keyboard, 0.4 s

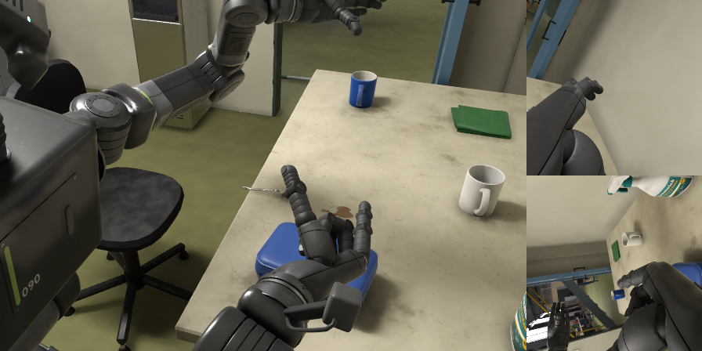R 77 335 438, 1 -37 93, 79 58 22, 72, tips 15 -12 123, 16 105 124, 6 44 74, -10 40 66, -21 39 60. L 192 247 813, 88 27 -38, -42 12 -90, 96, tips 15 37 106, 21 -130 107, 4 -130 108, -13 -131 105, -30 -124 85. Camera 1471, 0 58 82, 100 -1 0

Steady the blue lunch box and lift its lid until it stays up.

R> a10 f9 w56 i28 q8 j31 x1
